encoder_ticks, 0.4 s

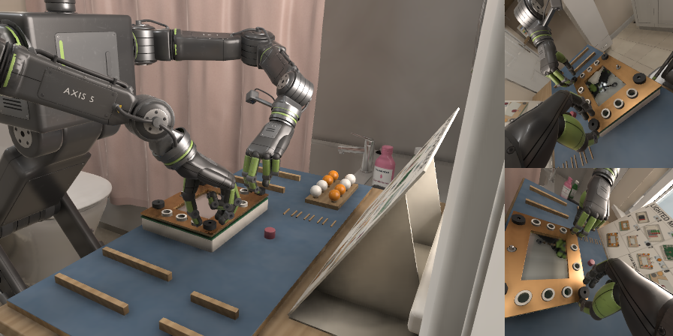R joints 104 40 -121 103 92 -30 6, 493 -97 75, -1 0 -100, 57 82 -1, 27, tips 15 26 124, 24 68 125, 7 68 125, -10 41 65, -22 40 57. L joints 91 37 -104 85 125 -54 -61, 493 94 75, 0 0 -100, 8 100 0, 28, tips 15 -26 124, 24 -68 126, 6 -69 125, -10 -39 64, -22 -39 59. Torso joints 359. Base. Camera 894 -661 423, -46 82 -34, 87 50 3
3232,2504,666,3221,3096,1712,2119,27,15,26,124,24,68,125,7,68,125,-10,41,65,-22,40,57,3085,2466,864,3013,3465,1432,1355,28,15,-26,124,24,-68,126,6,-69,125,-10,-39,64,-22,-39,59,359,0,0,2048

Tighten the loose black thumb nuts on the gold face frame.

3100,2505,836,3083,3391,1532,1540,28,16,26,124,24,67,125,7,68,125,-10,40,65,-21,39,60,3187,2499,715,3157,3304,1669,1775,28,15,-26,124,24,-69,125,6,-69,125,-10,-40,65,-21,-39,59,362,0,0,2048
